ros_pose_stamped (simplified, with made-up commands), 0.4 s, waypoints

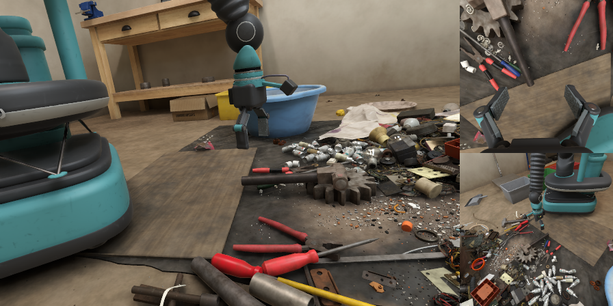R 230 497 151, -1 0 -100, 53 -84 -1, 96. Camera 750 199 314, -87 39 -29, 44 89 -11
pose: {position: {x: 0.2300, y: 0.4971, z: 0.1513}, orientation: {x: -0.960, y: -0.278, z: 0.002, w: 0.003}}
gripper: {position: 0.0960}

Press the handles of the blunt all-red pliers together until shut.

pose: {position: {x: 0.3622, y: 0.4570, z: 0.1027}, orientation: {x: -0.936, y: -0.351, z: 0.001, w: 0.002}}
